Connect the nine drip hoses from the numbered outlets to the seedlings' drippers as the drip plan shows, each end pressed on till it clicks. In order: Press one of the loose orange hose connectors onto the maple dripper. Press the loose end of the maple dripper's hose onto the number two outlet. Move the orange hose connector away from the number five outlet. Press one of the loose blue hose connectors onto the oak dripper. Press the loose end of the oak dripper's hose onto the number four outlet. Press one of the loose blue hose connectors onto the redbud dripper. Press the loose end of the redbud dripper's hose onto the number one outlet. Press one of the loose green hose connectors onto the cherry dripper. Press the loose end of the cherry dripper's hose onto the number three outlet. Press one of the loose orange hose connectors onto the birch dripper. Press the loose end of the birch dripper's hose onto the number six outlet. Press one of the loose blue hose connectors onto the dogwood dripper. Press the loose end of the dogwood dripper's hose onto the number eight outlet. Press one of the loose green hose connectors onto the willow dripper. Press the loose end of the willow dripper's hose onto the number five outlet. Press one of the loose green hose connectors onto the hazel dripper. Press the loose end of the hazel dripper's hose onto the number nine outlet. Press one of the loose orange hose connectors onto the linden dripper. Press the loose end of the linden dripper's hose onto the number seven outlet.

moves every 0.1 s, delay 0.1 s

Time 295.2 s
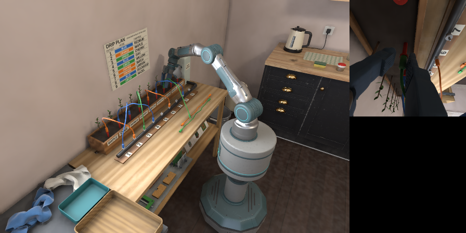C537 R483718635470589465568494427024e560634587

R516486511500501500500
R517474511499504498500
R512461507499507496500
R505451502499509494500
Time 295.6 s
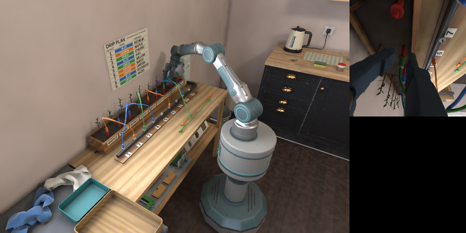C537 R489711640470589465565492425024e563632587

R503444497499511493500
R505443495498512492500
R514449490498514492500
R526461483498515491500
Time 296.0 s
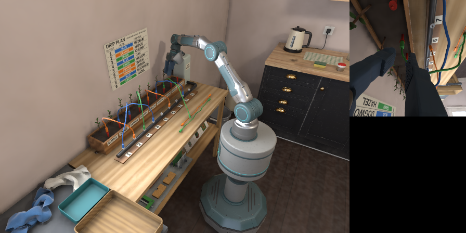C537 R490689639473591468551485415024e566626583

R538478474498515491500
R545495470498514491500
R548508470498513492500
R549512470498512493500
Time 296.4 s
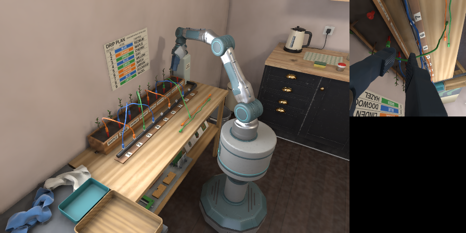C537 R506683629478593471530478407024e577612570

R547515469498511493500
R543518466498511492500
R537524464498512491500
R531530462498512491500
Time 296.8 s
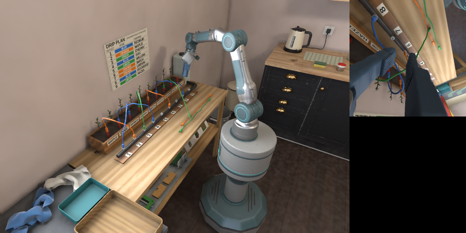C537 R524690617482594471511473404024e587603558

R523535461498512492500
R515538461498512493500
R510540461498511493500
R508540461498511492500
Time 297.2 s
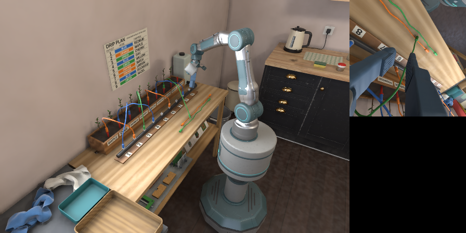C537 R532706601487595472491470405024e590601551

R508541462498511492500
R508541462499512493500
R506541464499511494500
R503540468499510494500
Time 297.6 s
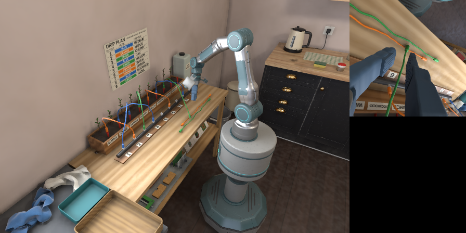C537 R534721588492595471475470408024e588601550

R500538475498509495500
R498534483499508496500
R496528490499506497500
R494523496500504498500
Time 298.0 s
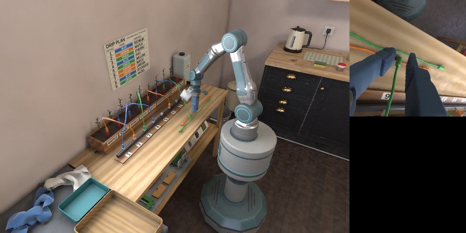C537 R534739577496595470459471413024e579605555

R495516498500502499500
R498507499500501500500
hold
hold
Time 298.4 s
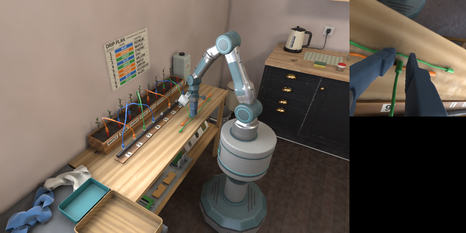C537 R532745577497595469456471415024e575607557

hold
R497502501502501501500
R494506503503502502494
R491507503503502502500
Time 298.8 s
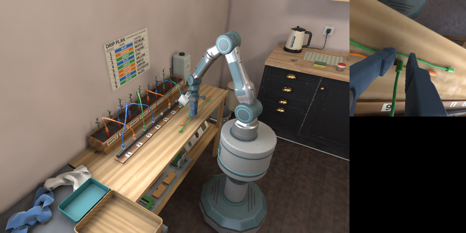C537 R532745577496595470456472415024e575607557

R490506503502501502500
R491504503
R494503502
R497501500
